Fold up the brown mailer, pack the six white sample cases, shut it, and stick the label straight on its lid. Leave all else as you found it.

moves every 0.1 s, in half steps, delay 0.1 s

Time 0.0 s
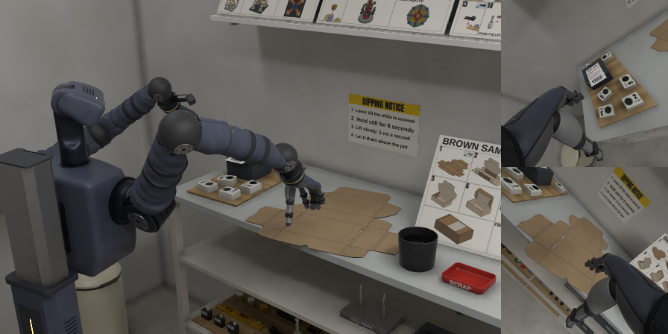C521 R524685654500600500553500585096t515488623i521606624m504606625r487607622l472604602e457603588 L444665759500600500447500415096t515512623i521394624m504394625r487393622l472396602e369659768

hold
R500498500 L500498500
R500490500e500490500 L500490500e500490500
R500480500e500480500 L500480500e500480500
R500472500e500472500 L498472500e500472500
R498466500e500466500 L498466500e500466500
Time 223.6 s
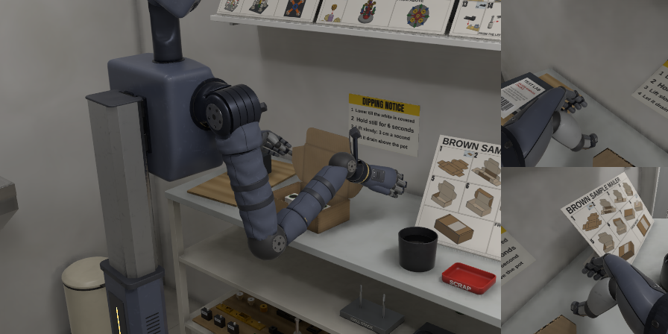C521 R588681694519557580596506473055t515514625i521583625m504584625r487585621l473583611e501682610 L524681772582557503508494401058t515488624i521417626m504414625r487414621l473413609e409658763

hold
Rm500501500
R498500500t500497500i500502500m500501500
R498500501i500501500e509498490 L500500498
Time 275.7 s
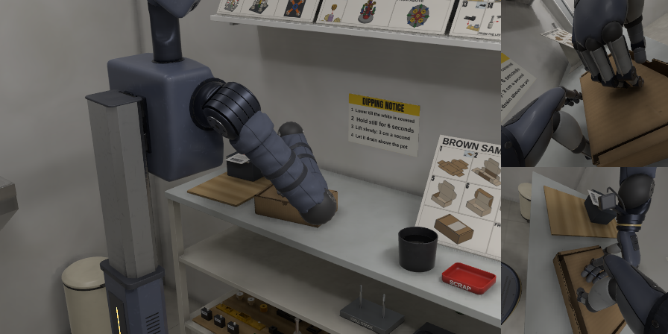C521 R516696716503598482487518597015t516541619i521573624m504570624r487575622l473577610e533667625 L532706745521597488416524549096t516509623i522394624m504394625r488393622l472396602e443615779

R499510498490500500500i500502501 Lt499504500
Ri500502502
Ri500503502m500504501
Ri501503502
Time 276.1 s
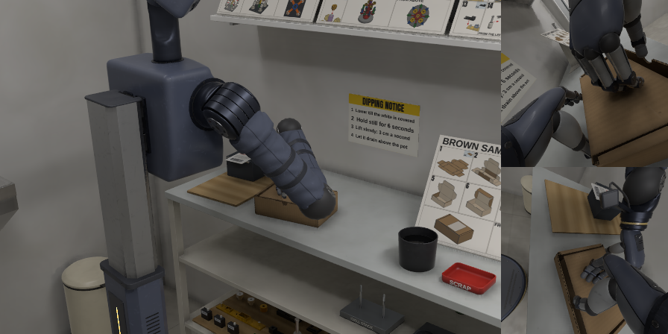C521 R516696716503597477487524596036t515520624i521572625m504572625r487575622l473577610e534665630 L532706745521597488416524549096t515512623i522396625m504394625r488393622l472396602e443615779

Rt500499500i501504501m500504501
Ri501505501
Ri501506501
Ri501506501m500504501
R499512496i501507501
R499508496
R499504496i501507501
R499500498i501507501
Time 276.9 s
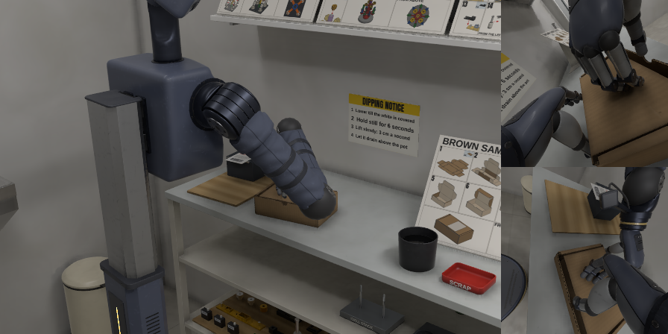C521 R516695716503597476487524596040t515519624i521573626m504575625r487575622l473577610e534665630 L532706745521597488416524549096t515512623i522396625m504394625r488393622l472396602e443615779

R498496500
R500492500
R500486500i500503500m500498500 L501498502
R500478500i500497499m500497499 L506490510
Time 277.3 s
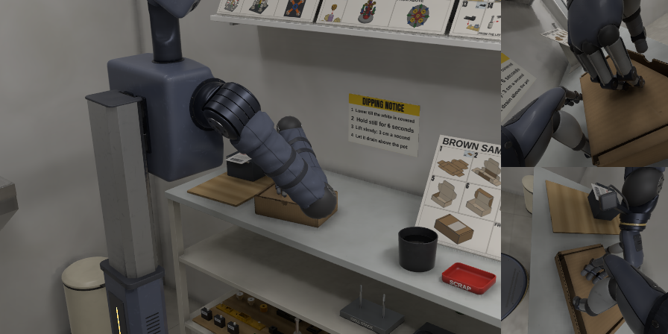C521 R516694716503597475487525596044t515519624i522579626m504577626r487575622l473577610e534665630 L532706745521597488416524549096t515512623i522396625m504394625r488393622l472396602e443615779

R505470497i499495499 L506476518
R517462490 L494452525
R529456480502498500500 L476432531
R542456471504498501500 L464420533497498497500
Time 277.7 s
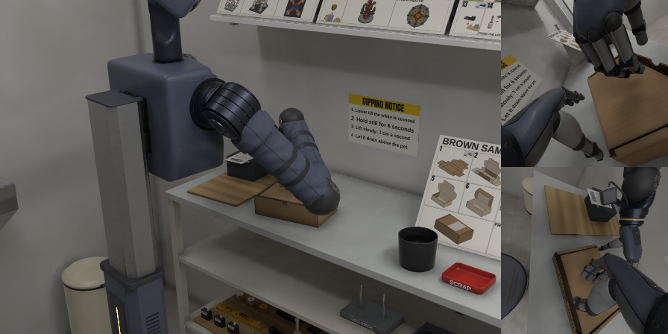C521 R518687714503597476487524596040t515519624i521575625m504574625r487575622l473577610e536663631 L532698750521597488416525549096t515512623i522396625m504394625r488393622l472396602e442610780

R555460466508494502500 L452426530492494492500
R574470458516486504500 L440444527483486484500
R586478450521480507500 L433460523477480476500
R590484449525478508500 L429474520476478472500
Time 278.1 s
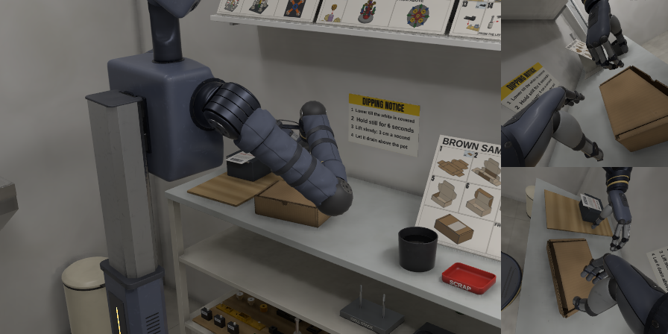C521 R533679707502599485479515597040t515519624i521575625m504574625r487575622l473577610e543659621 L521683755532593482416536540096t515512623i522396625m504394625r488393622l472396602e424603785

R590488451527478508500 L429482520476478470500
R587492453525480508500e501488434 L431486521476478470500e376568469
R583494454523480507500 L434488519476476472500e396548463
R573494460521482507500 L435494522478474472500e410532462
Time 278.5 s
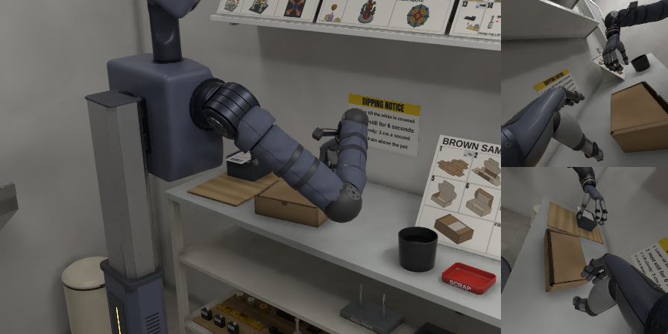C521 R552676697497600505463494593040t515519624i521575625m504574625r487575622l473577610e545655603 L506678759555579474422560517096t515512623i522396625m504394625r488393622l472396602e394619781

R556494470518486504500 L431502525482468473500e420516465
R538496480512490503500 L428510528485460476500e430506467
R519498490 L428522535490452479500e443502470
R505500497500498500500 L428530536494448482500
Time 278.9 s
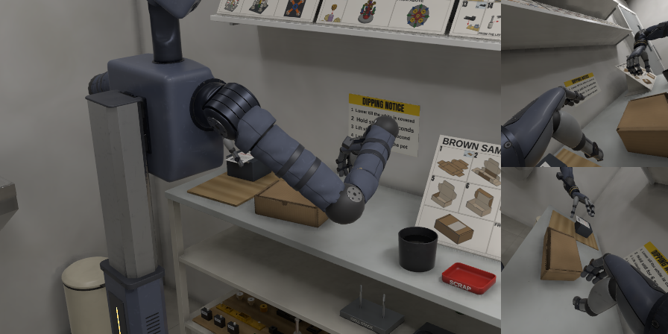C521 R563675692492598516454482587040t515519624i521575625m504574625r487575622l473577610e546654598 L492677765575564482434575490096t515512623i521396625m504394625r488393622l472396602e376622774

L428532536493446484500
L430532537493446484500
L430532535495446485500
L437530530494452488500
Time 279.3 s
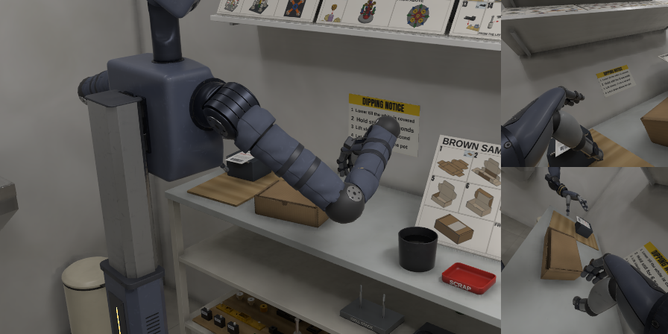C521 R563675691492598516454483587040t515519624i521575625m504574625r487575622l473577610e546653598 L477683774584553511454581463096t515512623i521396625m504394625r488393622l472396602e369623769

L463520518497472493500
hold
hold
L500502500
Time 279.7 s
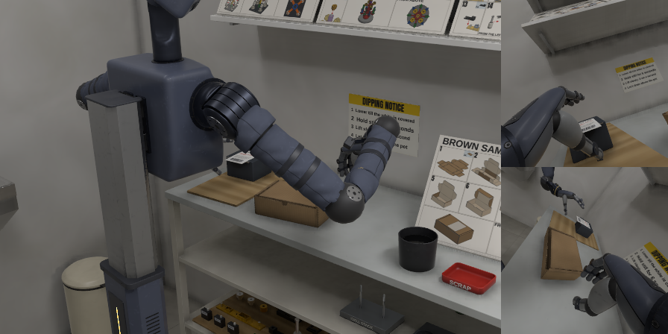C521 R563675691492598515454483587040t515519624i521575625m504574625r487575622l473577610e546653598 L470686777583549525465582455096t515512623i521396625m504394625r488393622l472396602e368626767

hold
R500500500 Lr500503501l500501501
Li501498500m501500500r499524499l501512506
Li502498500m502500500r501558480l505542504
Lm502500500r502559455l507562481
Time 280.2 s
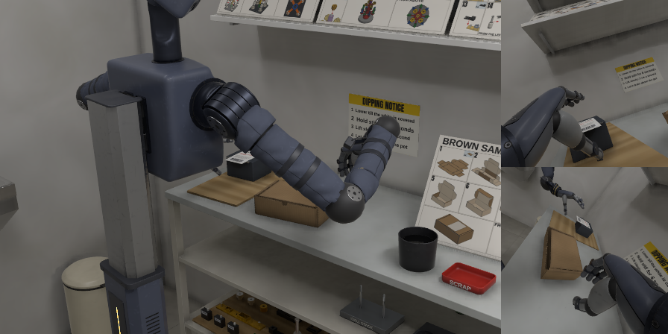C521 R563675691492598515454483587040t515519624i521575625m504574625r487575622l473577610e546653598 L470686777583549525465582455096t515512623i522395625m504394625r487401623l472399604e368626767

Lr502536450l506549455
Lr501510466l502521456
hold
Lr501500495l501499495
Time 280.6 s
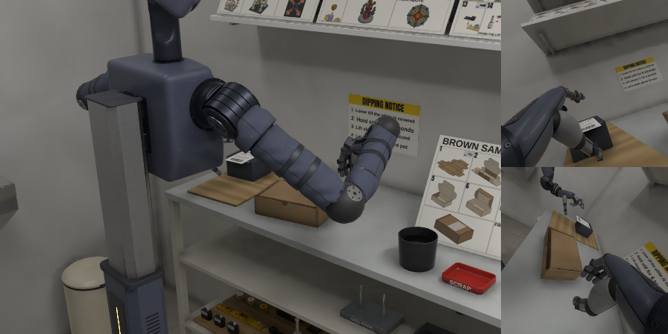C521 R563675692492598515454483587040t515519624i521575625m504574625r487575622l473577610e546653598 L470686777583549525465582455096t515512623i523395625m506394625r489460571l479462568e368626767

L501502502t500490502i500506501m500506500l500499497
L508512510t500484502i500512501m500512500
L512520517t500485501m500512500
L514524520t500490500i501506499m500512500
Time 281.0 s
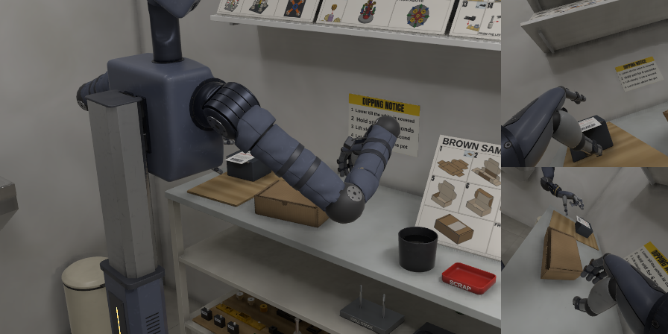C521 R563675691492598515454483587040t515519624i521575625m504574625r487575622l473577610e546653598 L471687778583550525465582455087t515503625i523403627m506400625r490460566l478461560e368628767

L513524522t500491499i501507499m500512500
L515520522t500489500i500509500m500512500
L517516523t500488500i500510500m500512500
L518514521t500489500i500511500m500512500
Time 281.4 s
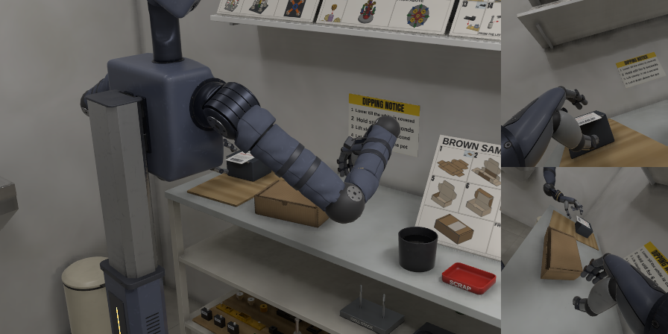C521 R563675692492598515454483587040t515519624i521575625m504574625r487575622l473577610e546653598 L474692783583549525465582455060t515489624i524414626m506416625r490460566l478461559e371633766

L516510520t500491500i500511500m500511500
L516504520t500498500m500505500
L514502518t500497500i500507500m500504500
L508500510i500503499
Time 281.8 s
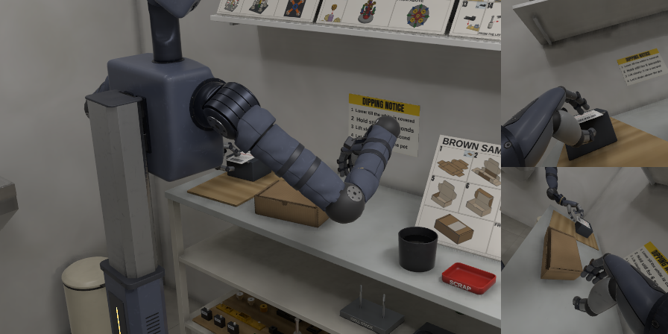C521 R563675692492598515454483587040t515519624i521575625m504574625r487575622l473577610e546653598 L477694788583549525465582455036t515478625i524427626m506429625r490460566l478461559e373636766

Lt501487497i499507498m500507498r500499498l501500499
Lt500498500i500501500m501500500r499500500l501500500
hold
Lt499505501m500497501r500500501l500500501
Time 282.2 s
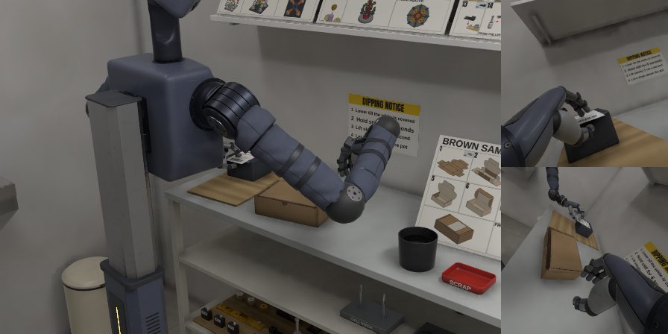C521 R563675691492598515454483587040t515519624i521575625m504574625r487575622l473577610e546653598 L479694789583549525465582455023t516471623i523433625m506433624r490460565l479461559e374636766

Lt499500500i500502500m500501500
Lt500495500i500506500m500505500
Lm500505500
Lt500495500i500506500m500505500
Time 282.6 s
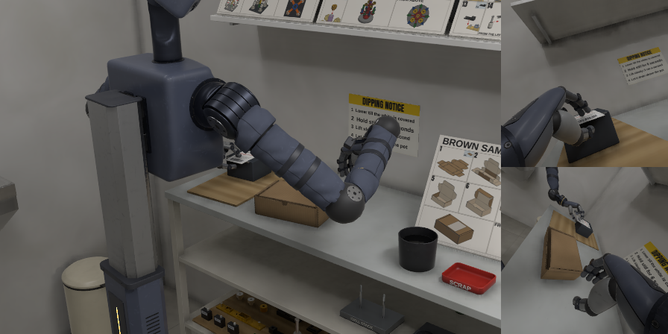C521 R563675692492598515454483587040t515519624i521575625m504574625r487575622l473577610e546653598 L479694789583549525465582455023t515472624i524435626m507434625r490460566l479461560e374636766

Lt500496500i500506500m500505500
Lt500496500i500506500m500505500
Lt500496500i500506500m500505500
Lt500495500i500506500m500505500
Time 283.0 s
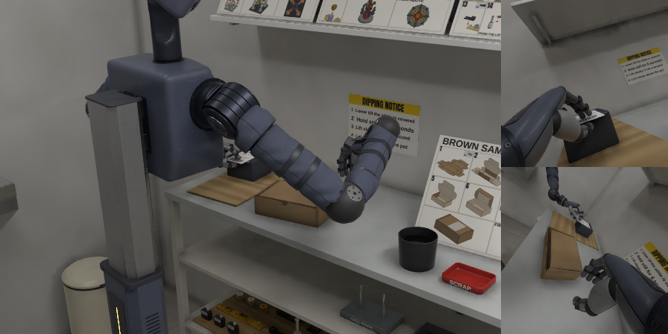C521 R563675692492598515454483587040t515519624i521575625m504574625r487575622l473577610e546653598 L478694789583549525465582455011t515467624i524442626m507439626r490460566l479461560e374636766

Lt500495500i500506500m500500499
Lt500495500i500505499m500500499
Lt500495500
L503492503t500494499
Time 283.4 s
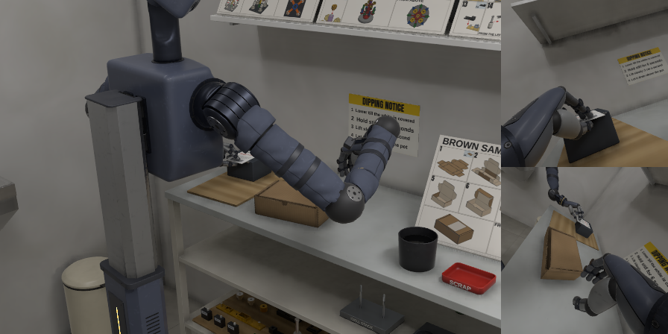C521 R563675691492598515454483587040t515519624i521575625m504574625r487575622l473577610e546653598 L478694789583549525465582455005t515463625i524447626m507440625r490460566l479461560e374636766

L505482505t500495498i499504499m499503499
L506476508t500490496i498507498m499505498r500500497l500500498
L508472510t501489496i497509497m499506498
L508466510t500493497i498506497m500502499r500500497l501500497
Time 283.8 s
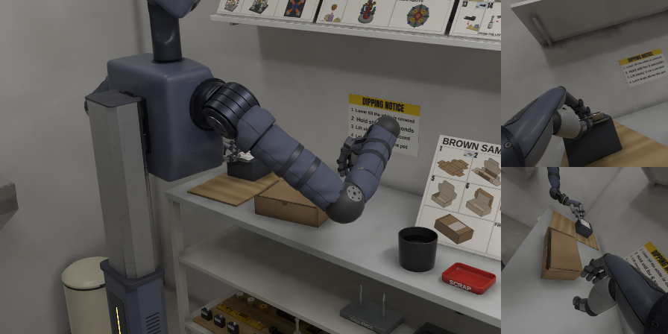C521 R563675691492598515454483587040t515519624i521575625m504574625r487575622l473577610e546653598 L479690790583550525465582455000t516460624i524448626m506444624r490460565l479461559e373634767

L508462510r500500497
L508458510t500492497i498507497r500500497l501499498
L509452512r500500497l500500498
L508446510t501494498m500502499r500500497l500500498
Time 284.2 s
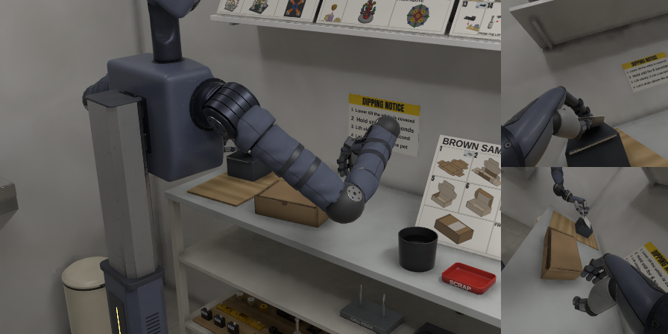C521 R563675691492598515454483587040t515519624i521575625m504574625r487575622l473577610e546653598 L481682792583550525465582455000t515459623i523450625m506444624r490460561l479460556e372629768

L506442508i499504499l500500498
L505460503r500499497l500499498
L502484500l500499498
hold
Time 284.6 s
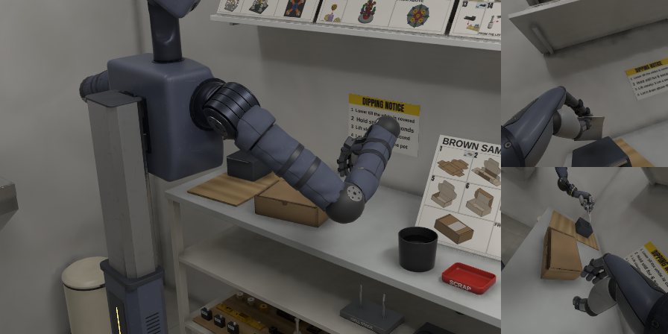C521 R563675691492598515454483587040t515519624i521575625m504574625r487575622l473577610e546653598 L482672794583550525464582455000t515459623i523450625m506444623r491459558l479460553e370623770

Li499505498r499499499l500499498
L500500500
L517494473496498499500
L539486437493496496500i499504498r500498499e513528499
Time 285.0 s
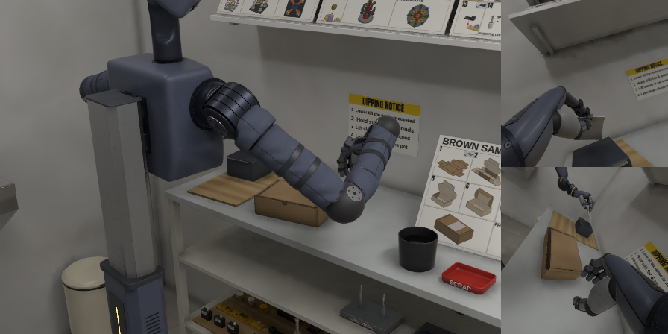C521 R563675692492598515454483587040t515519624i521575625m504574625r487575622l473577610e546653598 L483672793583550525465582455000t515459623i524450625m506444623r490458556l478459551e370622770

L552484418491494496500e523546497
L555486412491492496500e530560493
L556492410491492496500
L556494408489494495500
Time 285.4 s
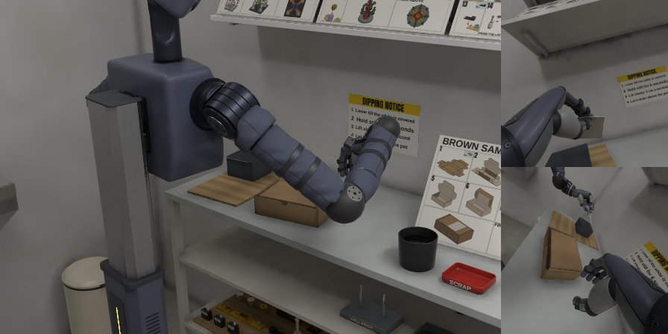C521 R563675691492598515454483587040t515519624i521575625m504574625r487575622l473577610e546653598 L494669775584549526470580447000t514459623i524450625m506444623r490457556l478458551e375632769

L557498405489494495500
L559502405491492496500t503494499i499504499m500503499
L559504407491492496500
L556504410491494496500e573580449
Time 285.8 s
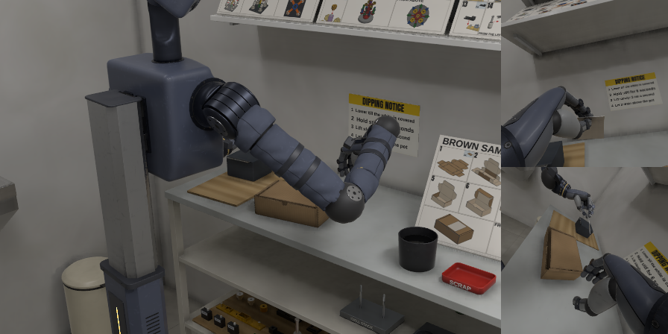C521 R563675692492599515454483587040t515519624i521575625m504574625r487575622l473577610e546653598 L508669755584548527476576439000t514459624i524450625m506444624r490457556l478458551e387652762

L553508416491494496500t503493498i498505498m500504498e572568447
L549510421491494496500e569560440
L545512424491494496500
L544516428490496498500
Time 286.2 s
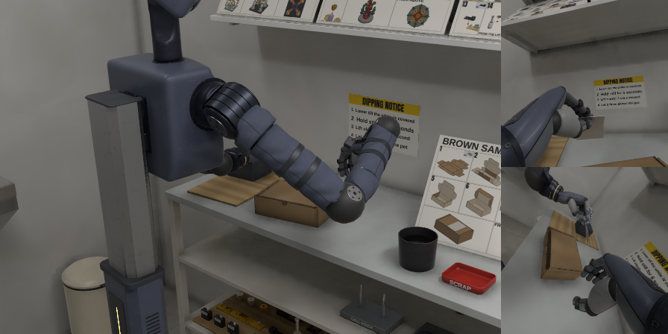C521 R563675692492599515454483587040t515519624i521575625m504574625r487575622l473577610e546653598 L519670737584547528482572433000t515459624i524450625m507445623r490457556l478458551e403668750

L543516432492496498500
L540516433493496496500
L527510453495496497500
L510502482
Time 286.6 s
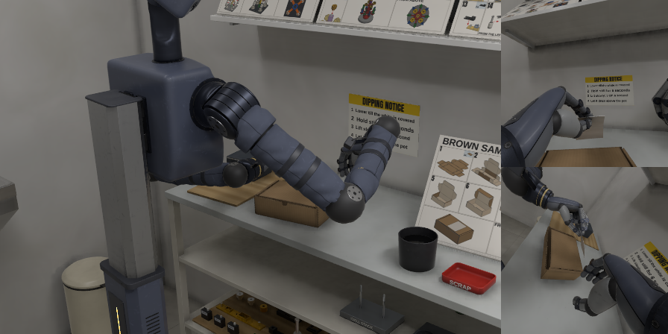C521 R563675691492598515454483587040t515519624i521575625m504574625r487575622l473577610e546653598 L529674722584547528486568428000t515459624i524450625m507445623r490457556l478458551e416677735

L500500498
hold
hold
hold
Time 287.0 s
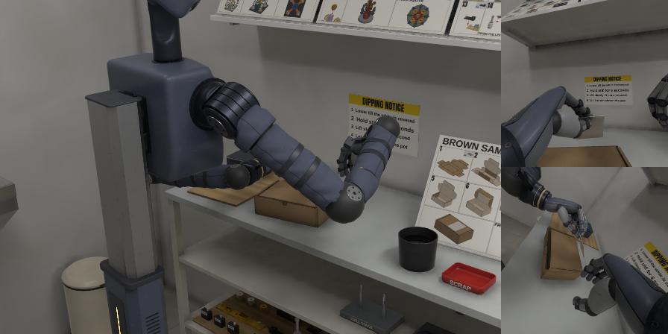C521 R563675692492598515454483587040t515519624i521575625m504574625r487575622l473577610e546653598 L529674721584546528487568428000t515459624i524450625m507445623r490457556l478458551e418678733

R492500533496512499500t500505500i500495500m500495500r500494500l500496500 L501510494505498503500
R483500566492524498500 L500518490509494504500e512504491
R477500581491528496500i500495500m500495500r500494500 L498520489511492505500
R480500575493526496500t500504500i500495500m500495500r500494500l500496500 L500520492511492505500
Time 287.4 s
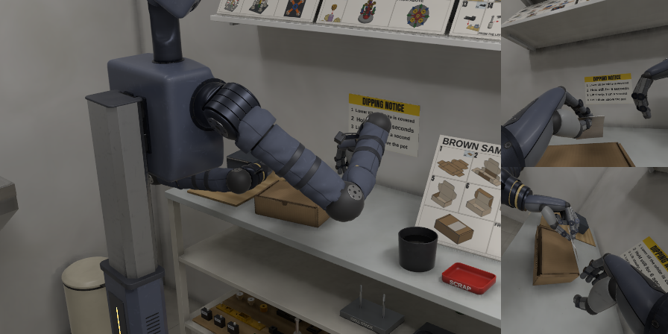C521 R561676700495599512464487592032t515523624i521570625m504570625r487569622l473574610e546654603 L529677720582547533487571431000t515459624i524450625m507445623r490457556l478458551e419678732

R488498544497516497500t500504500i500495500m500495500r500494500l500496500 L500512492
R495498511499506498500t500504500i500495500m500495500r500494500l500496500
R500500498t500504500i500495500m500495500r500494500l500495500
Rt500505500i500495500m500495500r500494500l500495500
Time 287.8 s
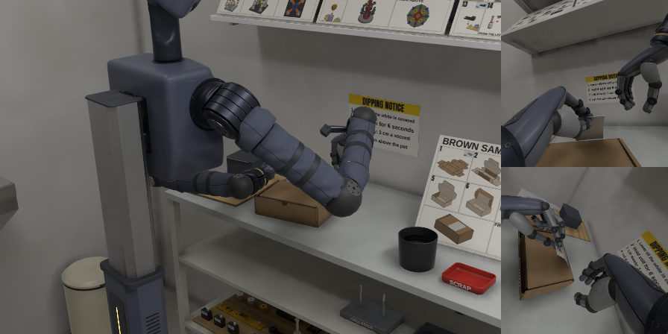C521 R558675708498600509474490596022t515527624i521564625m504564625r487562622l472569610e546655610 L529679719580547537488574433000t515459624i524450625m507445623r490457556l478458551e420679729

Rt500505500i500495500m500495500l500494500
Rt500505500i500494500m500495500l500494500
Rt500505500i500496500l500494500
Rt499505500 L500500500
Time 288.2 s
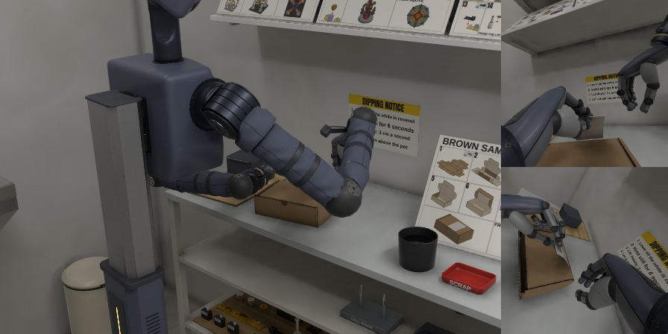C521 R559676709498600510474490596009t516533625i521558626m504558625r487557622l472562610e546655610 L529679719580547537488573433000t515459624i524450625m507445623r490457556l478458551e420679729

R498500501500502500500t500509497i500495498m500497499
R491500529496512499500t500503499i500498499m500499500 L500504500502500500500
R484502560492522498500t500499500i500501500 L500508500
R481502574493524496500 L500510502
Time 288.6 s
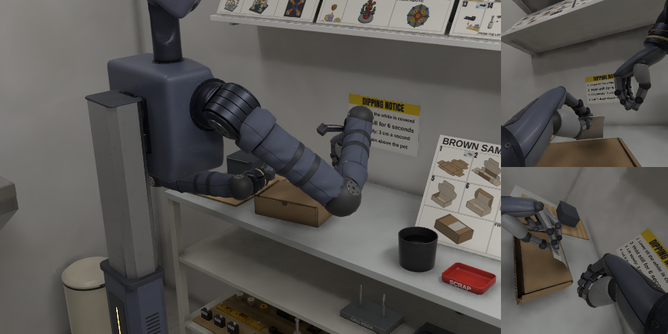C521 R557676712499600508480492598000t515540623i521554624m504555625r487557622l472559610e546656613 L529679719580547537488574434000t515459624i524450625m507445623r490457556l478458551e420679729

R478504569493522496500m500501500 L500512500
R472512549495516497500 L496514493
R467520527498510500500 L492518484
R462526512500504500500 L490522481
